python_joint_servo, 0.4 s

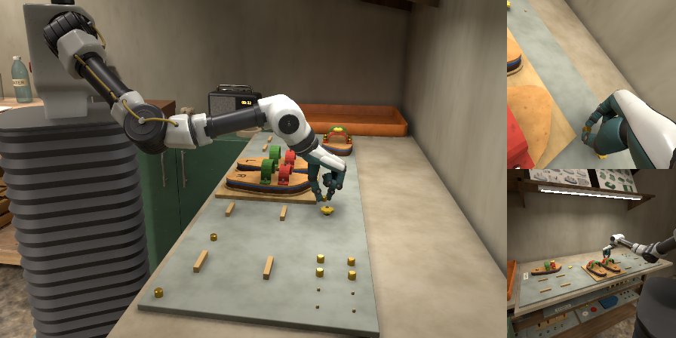R joints 33 42 67 43 -66 -11, 549 -555 40, 0 0 -100, 100 -8 0, 1, tips 15 35 124, 16 58 126, 6 44 68, -10 40 60, -21 39 54. Torso joints 349. Base. Camera 86 -1373 429, 31 89 -33, 94 -33 -1
arm.servo_j([0.570, 0.727, 1.174, 0.745, -1.156, -0.197])
arm.gripper.move(0.001)
arm.move_thumb(0.015, 0.035, 0.124)
arm.move_index(0.016, 0.058, 0.126)
arm.move_middle(0.006, 0.044, 0.068)
arm.move_ring(-0.010, 0.040, 0.060)
arm.move_little(-0.021, 0.039, 0.054)
torso.move(0.349)
base.move(0.000, 0.000, 0.000)

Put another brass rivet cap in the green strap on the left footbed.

arm.servo_j([0.570, 0.734, 1.189, 0.748, -1.171, -0.187])
arm.gripper.move(0.000)
arm.move_thumb(0.016, 0.048, 0.121)
arm.move_index(0.018, 0.043, 0.121)
arm.move_middle(0.006, 0.044, 0.063)
arm.move_ring(-0.010, 0.041, 0.057)
arm.move_little(-0.021, 0.040, 0.052)
